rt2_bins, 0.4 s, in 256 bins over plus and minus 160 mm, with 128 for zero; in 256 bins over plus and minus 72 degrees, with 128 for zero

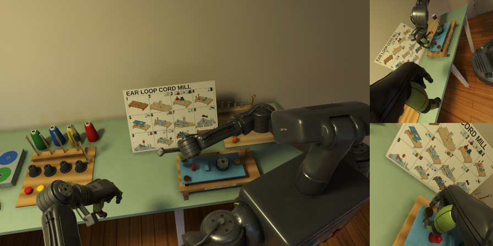R 471 103 863, -1 0 -100, 93 -37 -1, 18, tips 15 24 124, 15 71 125, 7 44 73, -10 40 65, -22 40 59. L 332 433 996, -1 -1 -100, -40 92 0, 25, tips 15 -19 125, 15 -74 125, 7 -44 74, -10 -40 66, -21 -39 60. Base. Camera -144 405 1770, 63 -32 -71, -48 -88 -3

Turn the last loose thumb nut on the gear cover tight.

0 128 128 131 128 127 205 207 128 128 128 128 128 128 128 128 128 128 128 128 129 127 129 128 128 128 128 128 128 189 128 128 128 128 128 128 128 128 128 128 128 128 128 128 128 128 128 128
